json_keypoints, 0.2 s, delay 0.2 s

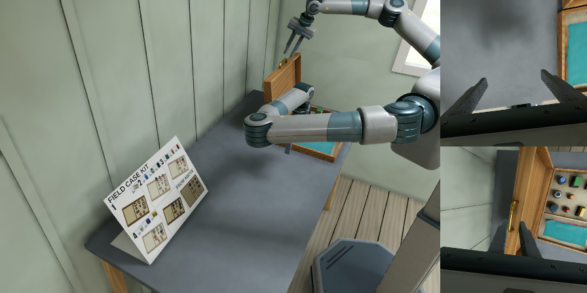R 820 -79 428, 31 13 -94, -87 -36 -33, 26. L 477 209 179, 0 0 -100, 36 -93 0, 128. Base. Camera -246 1178 1045, 63 -48 -61, -61 -80 0
{"right": {"points": [783.0, -95.4, 541.0, 839.8, -70.9, 435.7, 799.7, -87.6, 420.2]}, "left": {"points": [476.8, 208.9, 298.6, 503.2, 140.4, 178.3, 450.3, 278.6, 178.9]}, "base": [0.0, 0.0, 0.000]}

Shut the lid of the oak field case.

{"right": {"points": [793.1, -90.7, 530.2, 851.1, -66.6, 425.4, 811.1, -83.1, 409.6]}, "left": {"points": [476.9, 208.9, 298.6, 503.3, 140.4, 178.4, 450.4, 278.1, 178.8]}, "base": [-0.1, 0.1, 0.000]}
